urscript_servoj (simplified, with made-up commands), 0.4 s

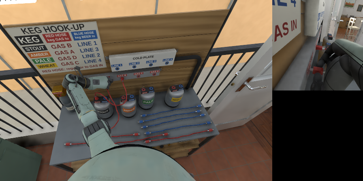R joints -30 39 62 -56 -100 121, 745 150 263, 50 -18 -85, -7 -98 17, 6, tips 21 38 128, 24 72 131, 8 54 76, -14 51 68. Torso joints 698. Base. Camera 105 -6 953, 63 -5 -78, -9 -100 0
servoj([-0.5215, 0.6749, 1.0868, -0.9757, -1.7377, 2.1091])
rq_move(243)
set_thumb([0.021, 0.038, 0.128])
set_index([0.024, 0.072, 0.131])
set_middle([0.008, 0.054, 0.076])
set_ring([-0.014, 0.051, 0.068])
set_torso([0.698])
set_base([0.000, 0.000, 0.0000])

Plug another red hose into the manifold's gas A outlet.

servoj([-0.5222, 0.7301, 0.9868, -0.9710, -1.7546, 2.1710])
rq_move(255)
set_thumb([0.025, 0.055, 0.121])
set_index([0.027, 0.055, 0.121])
set_ring([-0.014, 0.051, 0.069])
set_base([0.000, 0.000, 0.0001])
